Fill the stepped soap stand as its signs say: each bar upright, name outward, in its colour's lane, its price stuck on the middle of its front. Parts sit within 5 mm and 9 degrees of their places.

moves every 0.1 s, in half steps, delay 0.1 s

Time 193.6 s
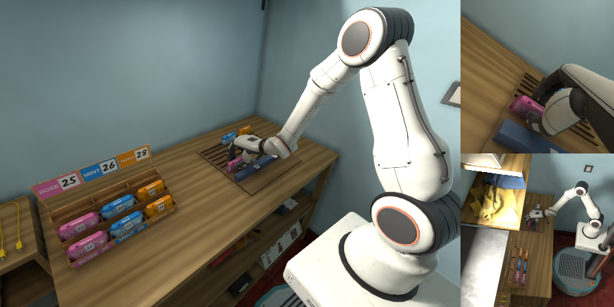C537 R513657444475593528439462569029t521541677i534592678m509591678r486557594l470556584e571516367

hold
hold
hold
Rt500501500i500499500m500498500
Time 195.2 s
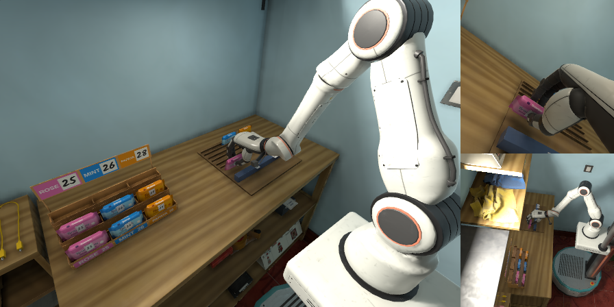C537 R507647435474592530439460569019t522546676i534586678m509586678r486557585l470557577e571509355

R403462410504498502500
R401460409r500501497l500501497
R401458409501500503500
R401460409r499502498l500501498
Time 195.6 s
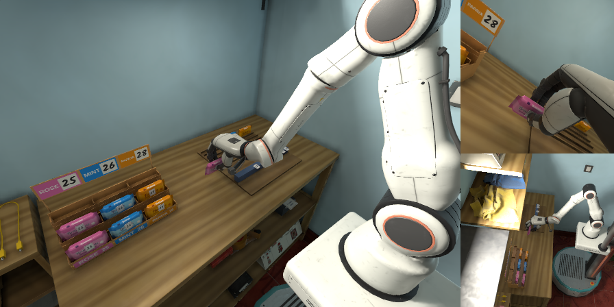C537 R483637413473591532440458568019t521546676i533586678m509586678r486558581l469559573e565504341

R399464415501498503500
R394464417503496503500
R392468420t501509498r500502499
R392470420502498505500
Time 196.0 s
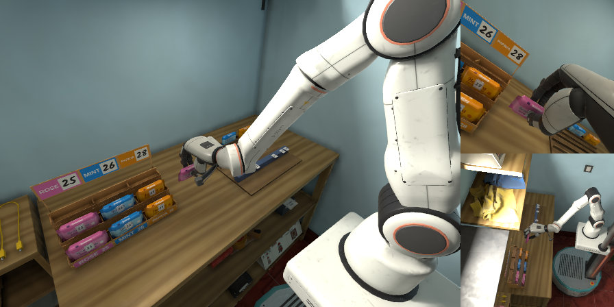C537 R462631398472590533439457567019t521546676i533586678m509586678r486560580l469559572e559504331

R390472421
R390476421
R388480425
R387486427501498503500
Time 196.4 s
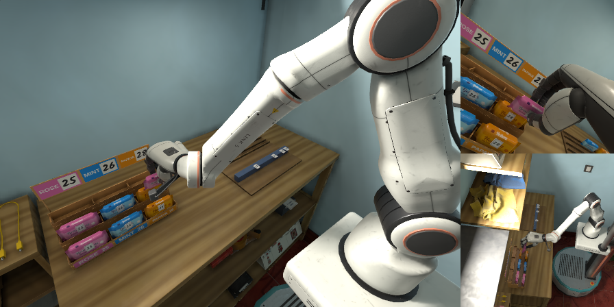C537 R437627381471589534440455566019t521546676i533586678m509586678r486561580l469559572e549508325

R384488430
R381488433502498505500
R381492437
R380496439
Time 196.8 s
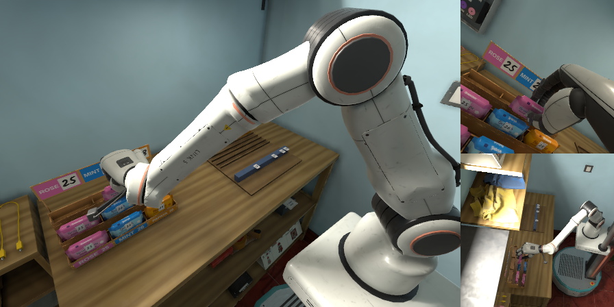C537 R411626366470589535440454565019t521546676i533586678m509586678r486561580l469559572e535518319

R386498446502498505500
R394500453
R418502468
R443500481502498505500
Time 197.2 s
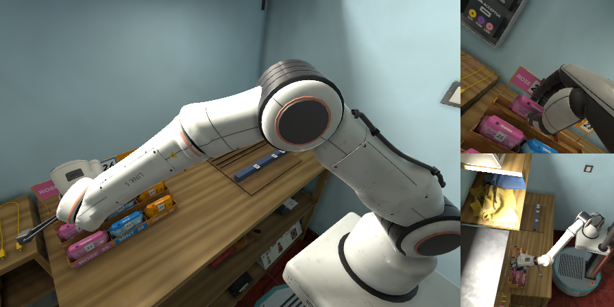C537 R388627355469588535440453565019t521546676i533586678m509586678r486561580l469559572e521533314

R471498492
hold
hold
hold
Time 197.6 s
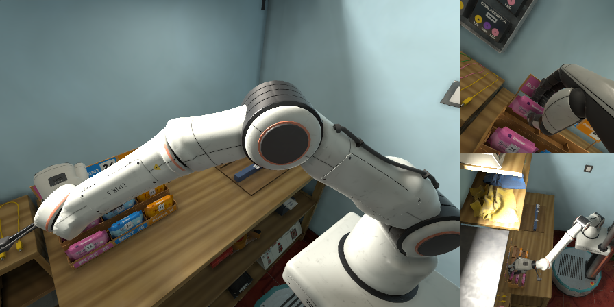C537 R383627354468588536440452564019t521546676i533586678m509586678r486561580l469559572e519536314

hold
hold
hold
R503494503500502500500
hold
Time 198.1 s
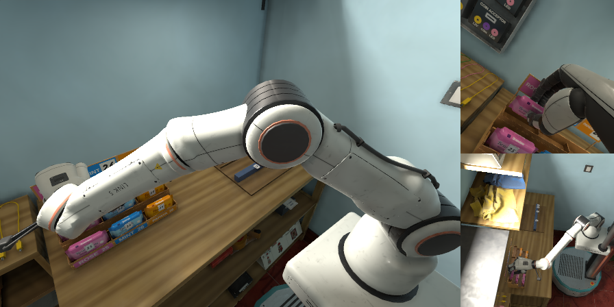C537 R383627354467587536440451564019t521546676i533586678m509586678r486561580l469559572e519536314

R504496502
hold
hold
R501506503497500497500
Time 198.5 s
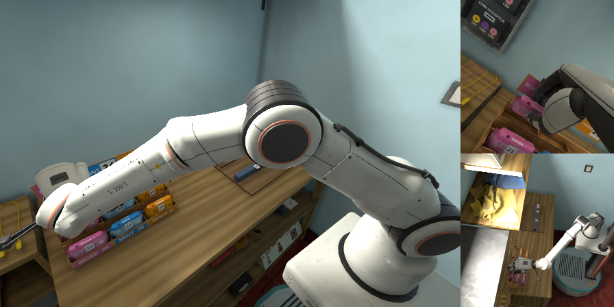C537 R383627354468587536441452564019t521546676i533586678m509586678r486561580l469559572e519536314

R498516504496500494500
R498524506495500496500
R498526506t501507498i500497499
R500526504500500500500t500502500i500499500m500499500
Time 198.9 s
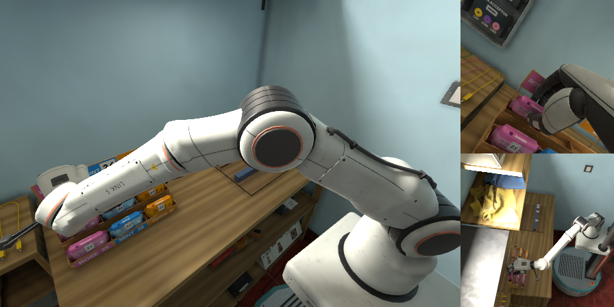C537 R383632355471590534439455566019t522546677i534586678m509585678r486561580l469559572e517540315

R502522501t500499500i500501500m500501500
R502512501t500499500i500502500m500502500
R502502501t500499500i500502500m500503500
Rt500498500i500503500m500504500
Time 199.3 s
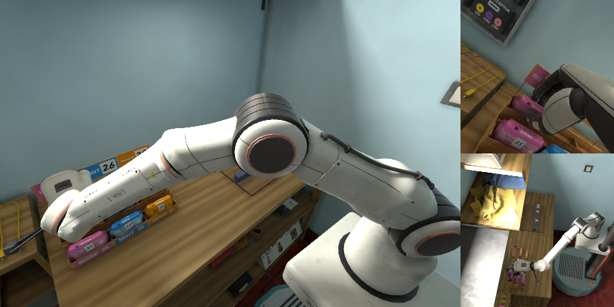C537 R383636355470589534439455565022t521544677i534588678m509586678r486561580l469559572e516542315

Rm500504500
Rm500505500
hold
Rm500506501
